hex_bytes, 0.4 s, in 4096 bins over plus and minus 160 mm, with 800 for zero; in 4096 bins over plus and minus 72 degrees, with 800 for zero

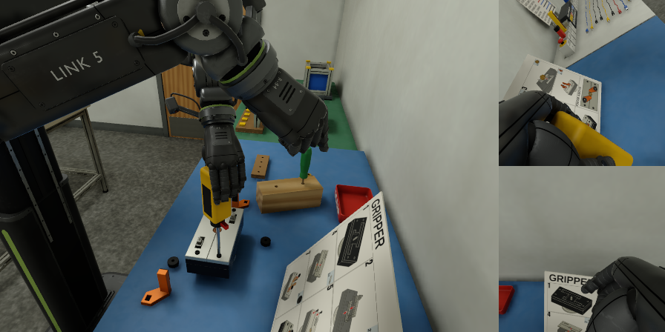R 69 163 359, 13 79 60, 87 20 -45, 51, tips 13 -5 104, 13 80 107, 5 37 62, -8 34 55, -18 33 50. L -52 309 429, -3 100 1, -26 -2 97, 34, tips 25 -18 104, 15 -67 106, 3 -62 105, -11 -57 102, -23 -60 92. Base. Camera 570, 1 51 86, 100 -3 0

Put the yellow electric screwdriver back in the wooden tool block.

7FD80F8048008008005FE8008008008008008008008008008008008008008008008057FB6EC7FF7FB7FEC1E800800800800800800800800800800800800800800800800800800
